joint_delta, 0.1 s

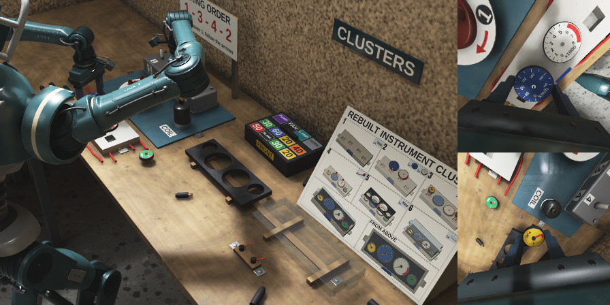R joints 124 52 -119 95 -70 87 112, 478 -296 188, 1 1 -100, 97 26 1, 42. L joints 93 19 -94 94 -87 87 -20, 445 28 82, -1 0 -100, -100 8 1, 76. Torso joints 369. Base. Camera -759 -1037 1049, 72 34 -61, 43 -90 0

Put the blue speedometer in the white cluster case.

R500500500500500500500488 L489502492502488489490489 B500500500
